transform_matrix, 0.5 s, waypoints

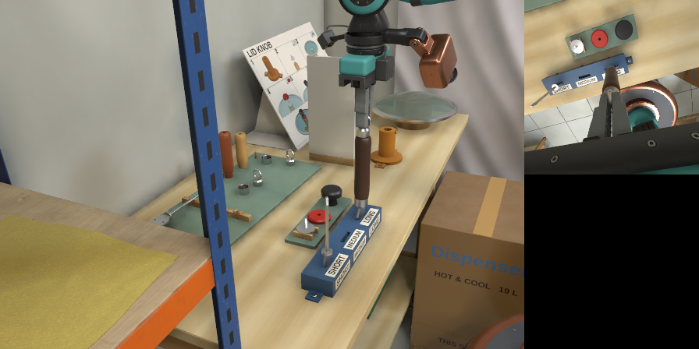R 469 185 230, 0 0 -100, 21 -98 0, 4. Camera -19 897 545, 66 -61 -44, -70 -71 -6
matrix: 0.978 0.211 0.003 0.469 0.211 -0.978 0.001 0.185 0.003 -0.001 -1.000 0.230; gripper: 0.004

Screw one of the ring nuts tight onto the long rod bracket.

matrix: 0.821 -0.571 0.001 0.469 -0.571 -0.821 -0.002 0.185 0.002 0.001 -1.000 0.230; gripper: 0.000
